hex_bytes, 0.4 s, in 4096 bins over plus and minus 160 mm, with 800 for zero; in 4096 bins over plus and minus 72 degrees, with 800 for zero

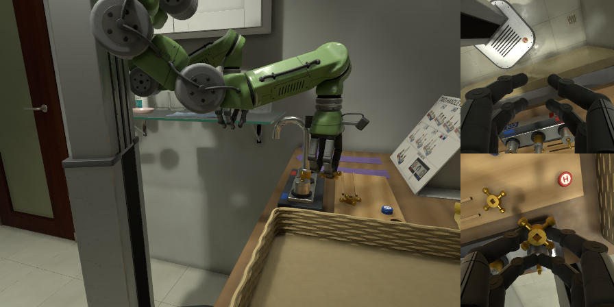R 232 227 679, 1 100 0, -57 1 -82, 17, tips 18 -16 146, 18 17 146, -18 6 142, -18 -6 142. L 5 154 967, 0 100 0, 64 0 77, 24, tips 18 20 147, 18 -20 147, -18 -20 147, -18 20 147. Base. Camera 345, 0 26 97, 100 1 0

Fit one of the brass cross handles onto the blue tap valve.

5147FD6F2806805AA5FBF8008008008008008008008008008008008008047FD7FF800800800CF4800800800800800800800800800800800800800800800
